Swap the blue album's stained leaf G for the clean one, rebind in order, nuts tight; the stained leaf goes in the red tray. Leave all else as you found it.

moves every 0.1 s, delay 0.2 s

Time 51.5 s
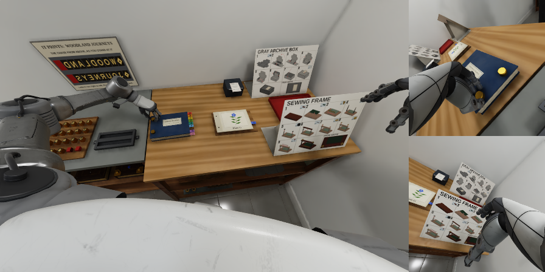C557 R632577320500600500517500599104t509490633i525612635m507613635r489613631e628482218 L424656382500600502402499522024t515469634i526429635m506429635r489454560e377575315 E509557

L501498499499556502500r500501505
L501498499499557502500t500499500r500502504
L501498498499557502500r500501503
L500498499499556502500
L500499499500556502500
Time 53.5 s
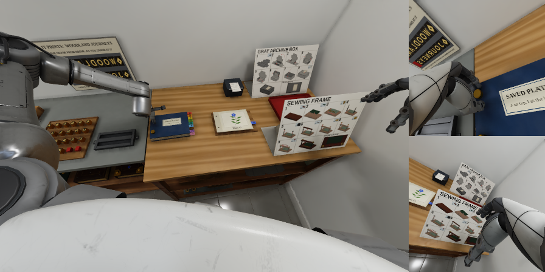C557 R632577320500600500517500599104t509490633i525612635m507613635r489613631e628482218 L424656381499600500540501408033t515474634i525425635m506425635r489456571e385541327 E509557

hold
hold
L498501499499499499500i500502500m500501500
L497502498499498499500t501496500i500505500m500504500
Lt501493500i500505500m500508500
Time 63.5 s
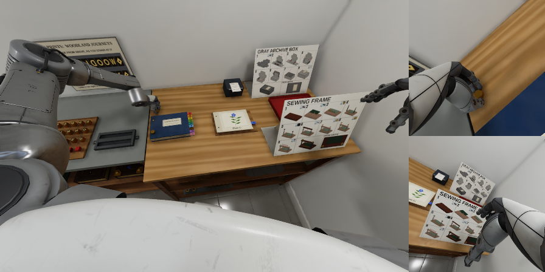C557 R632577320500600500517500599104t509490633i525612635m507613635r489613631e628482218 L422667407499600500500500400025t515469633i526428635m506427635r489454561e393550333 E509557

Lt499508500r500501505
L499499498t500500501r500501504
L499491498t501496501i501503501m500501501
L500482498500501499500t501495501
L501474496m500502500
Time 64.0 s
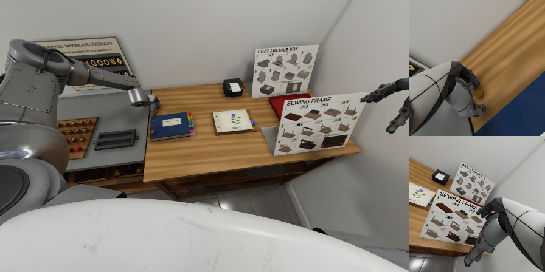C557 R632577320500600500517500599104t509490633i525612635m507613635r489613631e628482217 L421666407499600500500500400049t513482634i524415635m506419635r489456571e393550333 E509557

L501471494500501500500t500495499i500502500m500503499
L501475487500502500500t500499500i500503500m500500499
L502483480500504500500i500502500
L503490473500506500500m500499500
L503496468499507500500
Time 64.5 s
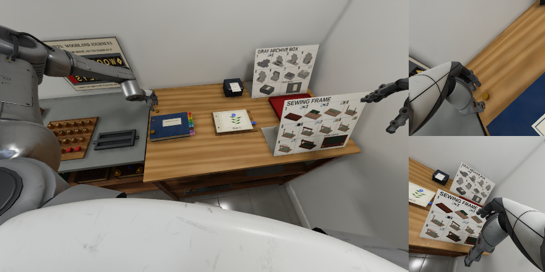C557 R632577320500600500517500599104t509490633i525612635m507613635r489613631e628482217 L422654404500600501497501400039t514476634i526421636m506422635r489456571e388541330 E509557

L503499466499507500500
L504499465499507500500
L504498465500508500500
L503499465500508499500
L503499466499508499500
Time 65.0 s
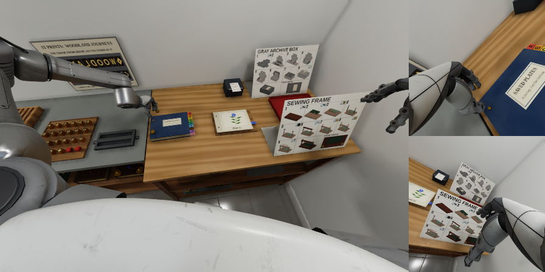C557 R632577320500600500517500599104t509490633i525612635m507613635r489613631e628482218 L424652387499600500484500401040t514477634i526421636m506421635r489456571e378537321 E509557

L503499466499507500500
L504499466500507500500
L504499465500508500500
L504498465499508500500e491496488
L503498468499507500500e493496490
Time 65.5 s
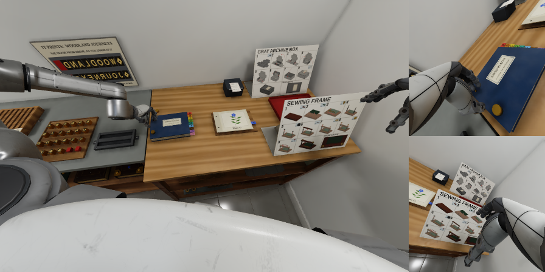C557 R632577320500600500517500599104t509490633i525612635m507613635r489613631e628482218 L425651369500600501470501405040t514477634i526421636m506421635r489456571e370537312 E509557

L502499480e496499494
Le500499500
L500500499
hold
hold
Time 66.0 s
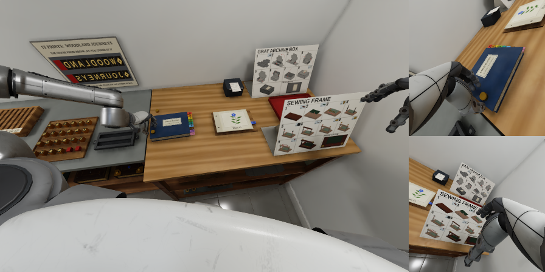C557 R632577320500600500517500599104t509490633i525612635m507613635r489613631e628482218 L426651359500600500462500407040t514477634i526421636m506421635r489456571e366536307 E509557

hold
L500506499500501499500t500497500i500503500m500501501
L501513499t500498500i500501500m500499501
L501513499t501487498i499507499m500505499r500500499e500515502
L500509499t500498500i500502500m500502500r500501500e499514500
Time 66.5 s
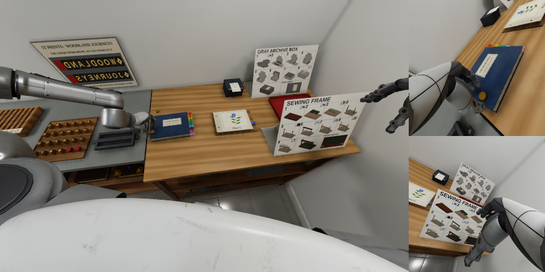C557 R632577320500600500517500599104t509490633i525612635m507613635r489613631e628482218 L426653359500600500461500408038t514476634i526423636m506422635r489456571e366536308 E509557

L499505499t500494499i500504499m500504499e499508499
L500501499t499505500i501499500m500500501r500500501
hold
hold
hold
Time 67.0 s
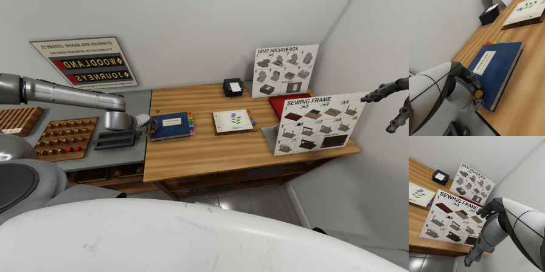C557 R632577320500600500517500599104t509490633i525612635m507613635r489613631e628482218 L427656359501600500461500408031t515472634i526426635m506424636r489457571e366541308 E509557

hold
L500501499t500498500i500503500m500505499
L500503498501500501500t501494500i500506500m500506499
Lt501491501i500504501m500506500
L500501499t500497500i500504500m500505500
Lt500497500i500505500m500505500
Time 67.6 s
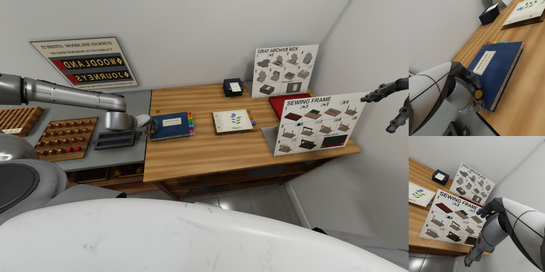C557 R632577320500600500517500599104t509490633i525612635m507613635r489613631e628482218 L427657358500600500461500408028t515472634i526428635m506428635r489456572e365542308 E509557

Li499502499m500501499
Lt502480494i498510497m500509496r500500498
L499501498500497500500t504463484i497518493m499517492r500500497
L500501498500486500500t507453473i496525489m499524487r500500497
L500500499500474500500t506455474r500500497
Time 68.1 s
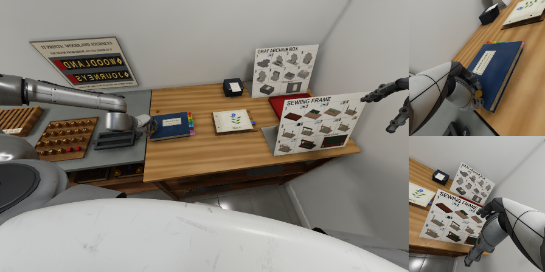C557 R632577320500600500517500599104t509490633i525612635m507613635r489613631e628482218 L427657359500600501461500408018t516466634i525432635m506432635r489456571e365542308 E509557

L500500499500469500500t506456476m500523488r500500497
L499500500500467500500t505460479i499522491m502521489r500500497
L499500499500467500500t503467484i500518493m501517492r500500497e512516514
L501500498500467500500t502473488i499514495m497513494r500499497
L501500499500467500500t501480493i497509497m497511496r500499497
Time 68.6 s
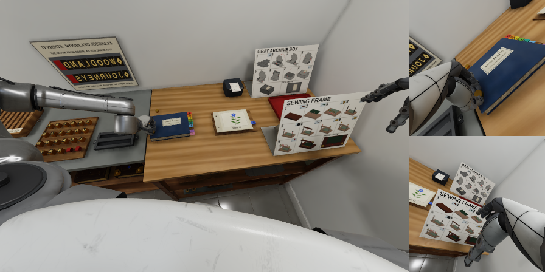C557 R632577320500600500517500599104t509490633i525612635m507613635r489613631e628482218 L427657359500600501504501400015t516464634i524434635m509433635r489456566e366550309 E509557

L500500499500467501500t500484495i497508498m499509497r500499497
L500500499500468501500t500483495i498508498r500499497
L500500499500468500500t500482494i498509497m500510496
L500501499499467500500t500481493i498510496r500499499
L500501499499467500500t500480493r500499499
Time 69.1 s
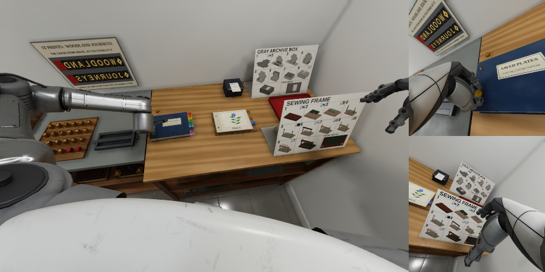C557 R632577320500600500517500599104t509490633i525612635m507613635r489613631e628482218 L427658359500600501561501421015t516464634i526433635m506433635r489455561e373559316 E509557

L500501499500468500500t500479492i498511496m499511495
L500501499500466500500t501475490i497513496m499513494
L499501500500459500500t501474489i497514495m499514493
L499501500500452500500t501473488e520514512
L499501499500448500500t501473488e521501516
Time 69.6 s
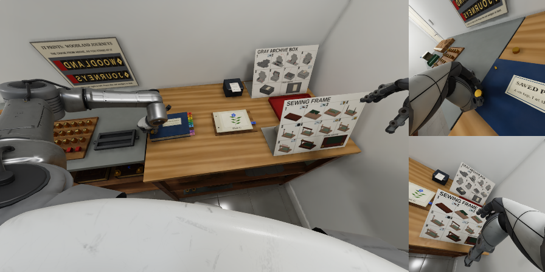C557 R632577320500600500517500599104t509490633i525612635m507613635r489613631e628482218 L427658359500600501598500479014t516464633i527434635m506433635r489454560e383570322 E509557

L499500499499451500500t501472488e518498514
L499500499499470500500t501471488i496514495m500514494
L499500498500489500500t501471488
Lt501472488
Lt501473489i497514495m500513494
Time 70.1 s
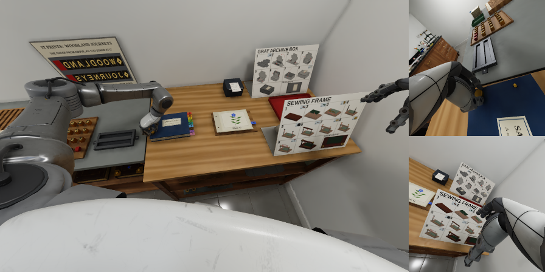C558 R632577320500600500517500599104t509490633i525612635m507613635r489613631e627482217 L427657359499600500587501549014t516464633i527434635m506434635r489454560e390570326 E509557

Lt500479493i498510497m500510496
L499499499500502499500t500493498i499504499m500503499
L499498499500503499500t500501500i500499500m499500500
L499498499500504499500m500499500
L499497499500507500500i500499500
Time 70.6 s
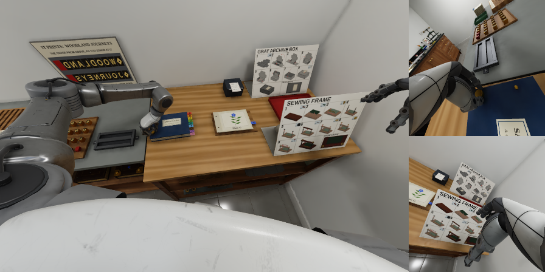C557 R632577320500600500517500599104t509490633i525612635m507613635r489613631e628482217 L427657359500600500586500550015t516465634i526433635m507433635r489454560e390570327 E509557

L499496499500524500500t500500499i500499500m500499500
L499495498500542500500t500502500i500497500m500497500
L500495498500550500500t499506500i500493500m500493500r500501503
L499496498500551500500t499507501i499495500r500501506
L499497498501551500500i499497500r500501507
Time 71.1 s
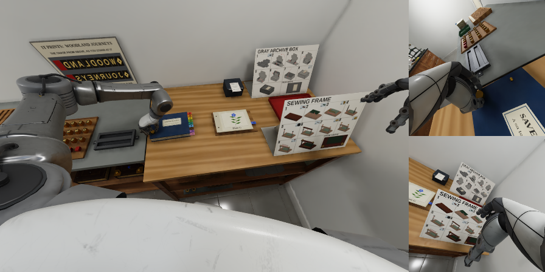C557 R632577320500600500517500599104t509490633i525612635m507613635r489613631e628482217 L427656359500600500599500517020t516467633i527431635m506431635r489454560e388566326 E509557

L499498498501551499500i499499500r500501506
L499499499500551499500r500501505
L499499499500551500500r500501504
L499499499501551500500r500501503e477475479
L499499499501551499500
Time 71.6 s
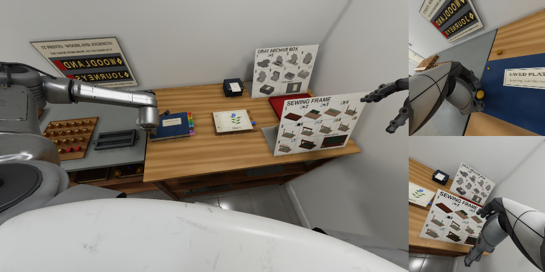C557 R632577320500600500517500599104t509490633i525612635m507613635r489613631e628482218 L427655358500600499570499428033t515474634i525425635m507425635r489456568e377554321 E509557

L498500499500551499500
L498502499500550499500
L498504499500551498500e493483490
L498504500499548498500e503484502
Re503502501 L498501502500529498500e507488508
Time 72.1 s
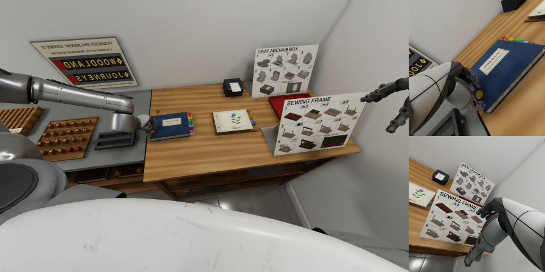C557 R632577320500600500517500599104t509490633i525612635m507613635r489613631e628482218 L427656358499600500471499404033t514474634i525425635m507425635r489457571e367540309 E509557

L499498503501510498500
hold
L500499500
hold
hold
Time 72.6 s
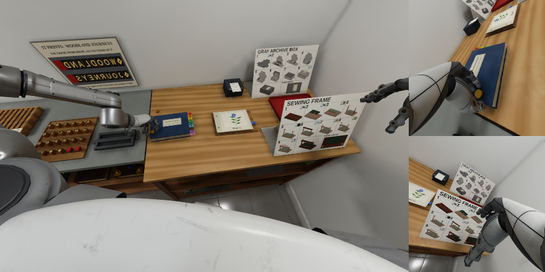C557 R632577320500600500517500599104t509490633i525612635m507613635r489613631e628482217 L426657358500600500438500421033t514474634i525425635m507425635r489457571e368537311 E509557

hold
hold
hold
L501500499
hold
hold
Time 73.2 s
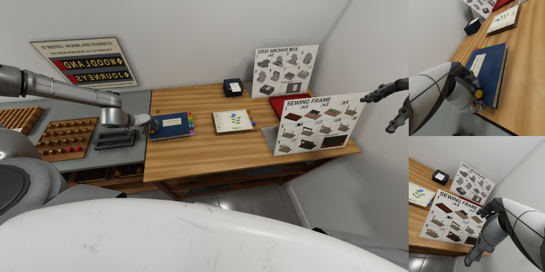C557 R632577320500600500517500599104t509490633i525612635m507613635r489613631e628482218 L427657359501600500439500421033t514474634i525425635m507425635r489457571e369537311 E509557

hold
hold
Le497506497
Le492510491
Le492512491
Le492512490
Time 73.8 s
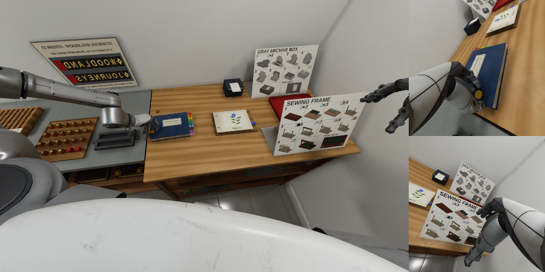C557 R632577320500600500517500599104t509490633i525612635m507613635r489613631e628482218 L427657359500600500439500421033t514474634i525425635m507425635r489457571e368538310 E509557

Le492514490
Le491515488
Le493512490
hold
hold
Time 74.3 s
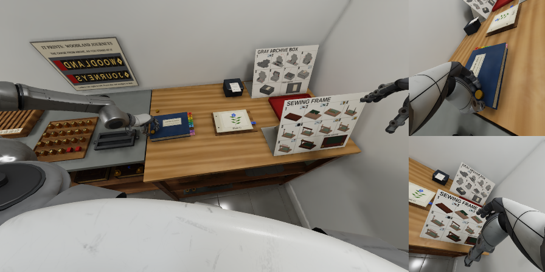C557 R632577320500600500517500599104t509490633i525612635m507613635r489613631e628482218 L427657359500600499439500421033t514474634i525425635m507425635r489457571e363545304 E509557

hold
L501500498t500498500m500501500
L501501498501499501500t501495500i500504500m500504500
Lt501495500i500507500m500505500
Lt500499500i500504500m500505500
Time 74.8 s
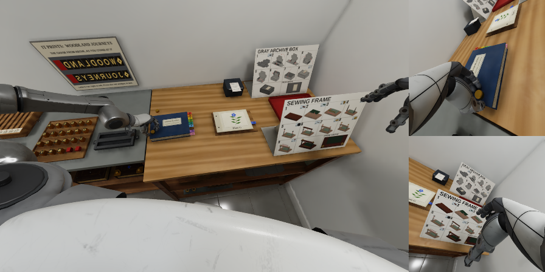C557 R632577320500600500517500599104t509490633i525612635m507613635r489613631e628482218 L427657359500600500439500421032t515473634i525425635m507425635r489457571e362546302 E509557

Li500505500m500505500
Li500505500m500505500
hold
L500501497499498500500t502479494i499508497m500507496r500500499
L501502496499489500500t505460484i498516494m499515492r500500497
